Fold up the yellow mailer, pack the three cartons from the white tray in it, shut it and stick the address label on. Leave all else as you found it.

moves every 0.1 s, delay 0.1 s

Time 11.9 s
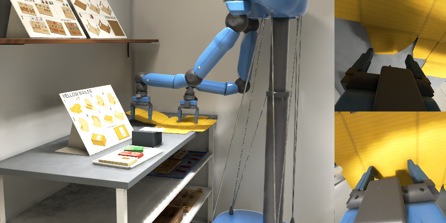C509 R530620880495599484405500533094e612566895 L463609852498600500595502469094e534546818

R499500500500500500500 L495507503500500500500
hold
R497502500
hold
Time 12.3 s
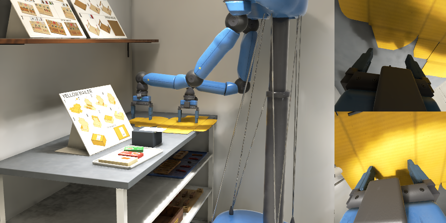C509 R530620880495599485405500533094e613566894 L462609852498600500595502469094e535548817

hold
hold
R498494501499498500500 L495510499499500497500
R493488501498497500500 L491520499499499495500
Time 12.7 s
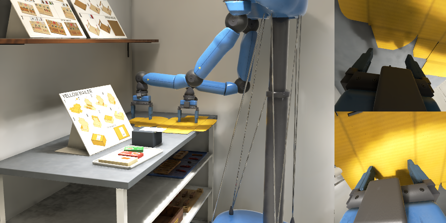C509 R530620880495599484405500532094e612566895 L462610852499600500595501469094e535547818

R479490500499498500500 L494519499499499496500
R467495498 L498514500
R467500497 L500508500
R473504498 L501503499
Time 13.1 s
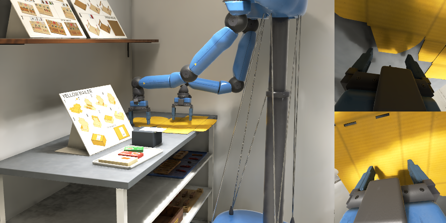C509 R521617880495598483404500530094e604565894 L460617852504600498595496470094e529541820

R485509499 L502504499
R496512500 L502506499
R501513501 L502508499
R501511501 L502508499
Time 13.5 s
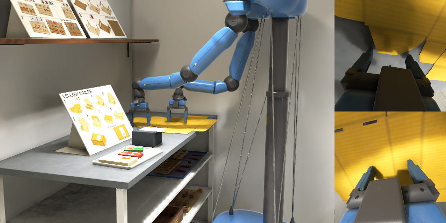C509 R513620880495598483404500530093e596563894 L461619852504600499595496470094e529541820

R501512501
L499503500
L500502501
L502502501
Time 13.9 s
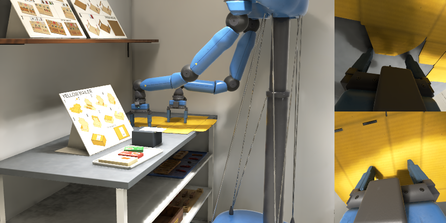C509 R513620880495598483404500530093e596563894 L462621851503600499595496470094e529541820

L504501501
L506501500500500499500
hold
R501512501
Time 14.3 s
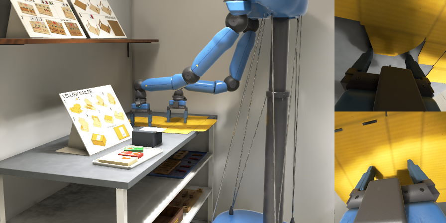C509 R513620880495598484404500530093e596563894 L462620851502600499596498471094e531543819

hold
hold
L505499501
L506495500
L507491500500501498500
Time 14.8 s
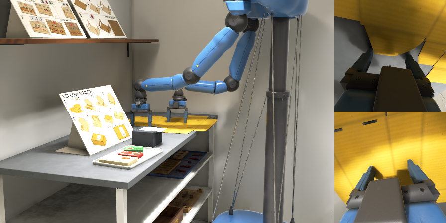C509 R513620880495599484404500529093e596563894 L462620851502600499596498471094e531544819

L508488500
L511482499500502499500
L514478498
L518477497500501498500
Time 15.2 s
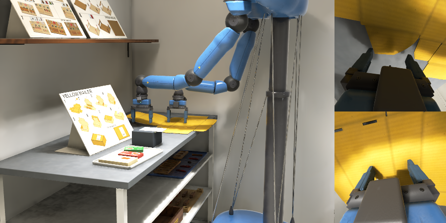C509 R513620880495599484404500529093e596563894 L463612851500600500596500471094e535547817

L520479496500501498500
L522481495
L522484495
L516492497
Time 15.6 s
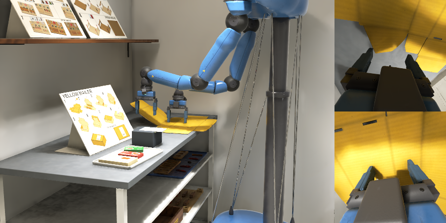C509 R513620880495599484404500529093e596563894 L470601849498600501596503471094e542553814

hold
hold
hold
L489517505
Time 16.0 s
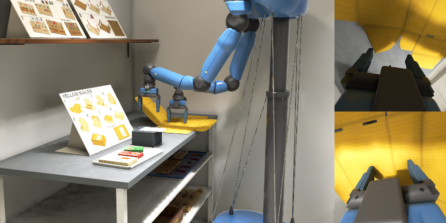C509 R513620880495599484404500529093e596563894 L473598848498600501596502471094e544554813

L476529509499501497500
L474535509499501496500
R501510501 L478537508499501497500
R502499503 L484536506499501498500
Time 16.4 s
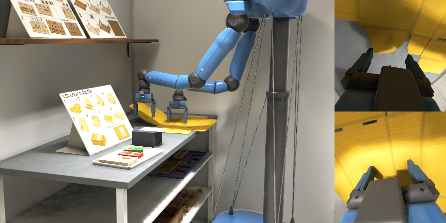C509 R513620880495599484404500529093e596563894 L466608850501600500596499471094e537549816

R505488507 L490531504
R511486516 L496517502500500499500
R520492526 L500504500
R527497534 L501499500
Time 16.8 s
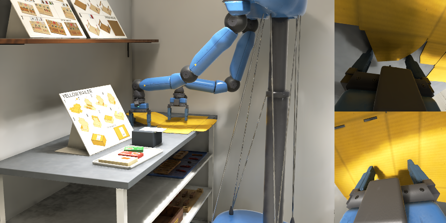C509 R515617883495598483404500530094e599564895 L461621852504600499595496470094e529542820

R529499538
R528500540
R527501540
R528501540 L499501500
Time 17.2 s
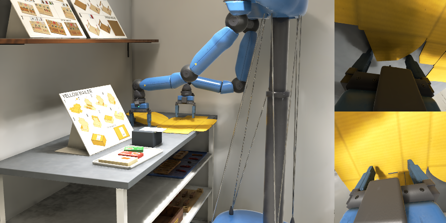C509 R528616900495598483405500530094e609566897 L461620852504600499595496470094e529541820

R528501540
R528500540
R527501538
R520506528
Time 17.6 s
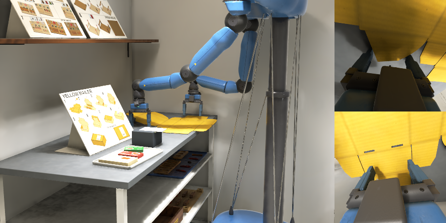C509 R540616918495598483405500530094e617566897 L461620852504600499595496470094e528541820

R512513516
R505518507
R501520502
R500516500
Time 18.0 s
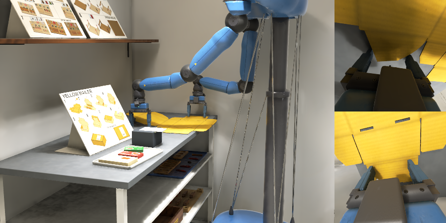C509 R546620926495598483405500530093e618566896 L461620852504600499595496470094e528541820

hold
hold
hold
hold
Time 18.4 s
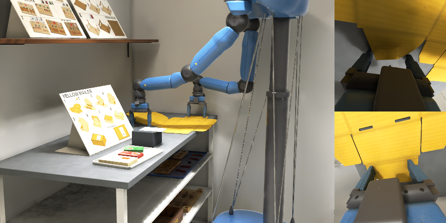C509 R546620926495599484405500530093e618566897 L461620852504600499595496470094e528541820

hold
hold
L498501503
hold
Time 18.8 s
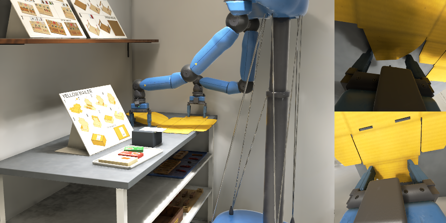C509 R546620926495599484405500530093e618566897 L461620852504600499595496470094e528541820

hold
hold
L503502502
L508500501499500501500
L508490500
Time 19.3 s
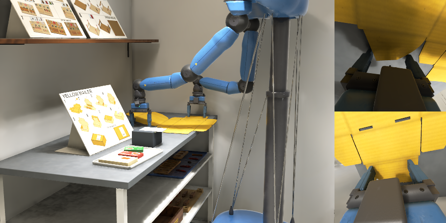C509 R546620926495599484405500530093e618566897 L462620852504600499595496470094e529542820

L508478500500500501500
L512468499500500501500
L517461497500500502500
L522461496501500505500
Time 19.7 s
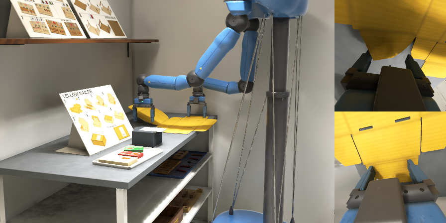C509 R546620926495599484404500530093e618566897 L466610851501600499596499470094e537549817

L525465496502500508500
L529469494503500509500
L533473493503500510500
L537477492503500511500
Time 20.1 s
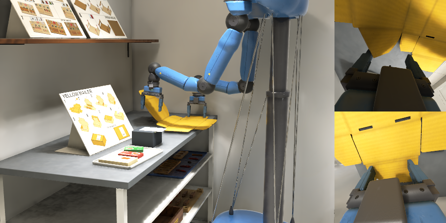C509 R546620926495599484404500530093e618566897 L478594847489599503595512471094e552558811

L540482491503500511500
L541487490503500510500
L542491490503501510500
L543495489503501508500
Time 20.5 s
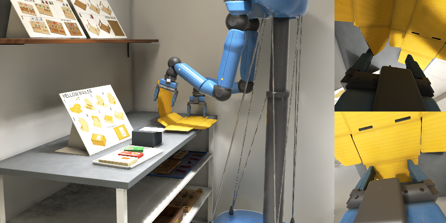C509 R546620926495599484404500530093e618566897 L496585842472596509591530472094e573565801

L545500489503500505500
L545505489504500499500
L545508490504501494500
L544513490504501491500
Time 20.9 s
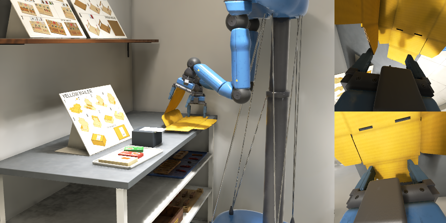C509 R546620926495599484404500530093e618566897 L516584836464592514589538474094e594566787

L542519490504501491500
L539525491504501491500
L535529492504501491500
L530533493504501491500
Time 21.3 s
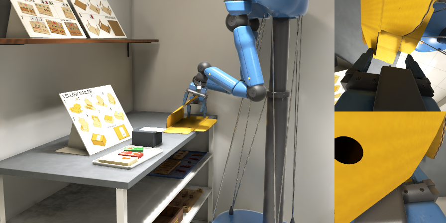C509 R546620926495599484404500530093e618566897 L536592831476595521593529475094e611561775

L525535494503501492500
L517531496503501493500
L511524498502501494500
L505513500
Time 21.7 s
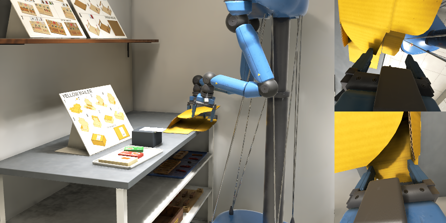C509 R546620926495599484404500530093e618566897 L548606827487596527595519475094e622555771

L500504502500500499500
hold
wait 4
L497501503
hold
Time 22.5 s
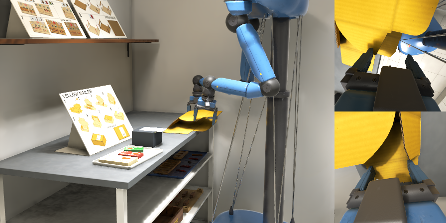C509 R546620926495599484404500530093e618566897 L549609827490596528595517475094e624555771

hold
hold
L488482505498500503500
L476464509496499507500
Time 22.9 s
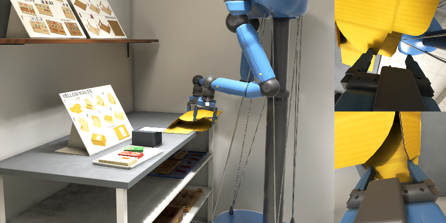C509 R546620926495599484404500530093e618566897 L549609827490596528595517475094e624555771

L469461511495499508500
L464465513495499508500
L459470514495499508500
L456475515495499508500
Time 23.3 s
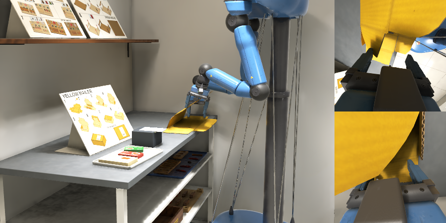C509 R546620926495599484404500530093e618566897 L535592831476595521593528475094e612560774

L453482516495499509500
L450488516494499508500
L449493517495500505500
L450497517496500501500
